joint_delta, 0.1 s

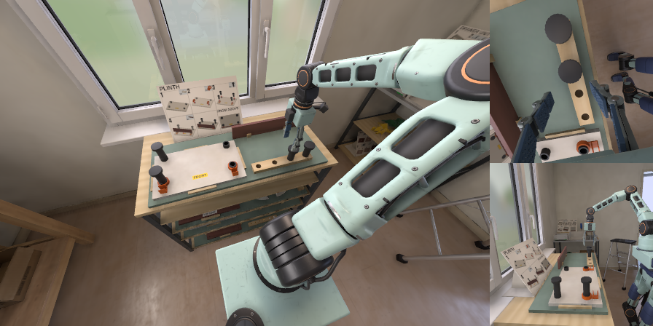R joints 85 43 74 110 -47 62 -81, 428 -234 174, 5 -2 -100, -100 1 -5, 71. Torso joints 426. Base. Head -17 52. Camera -8 112 676, 59 -18 -79, -30 -95 0

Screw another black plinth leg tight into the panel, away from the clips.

R487536480459483538432500 B500500500
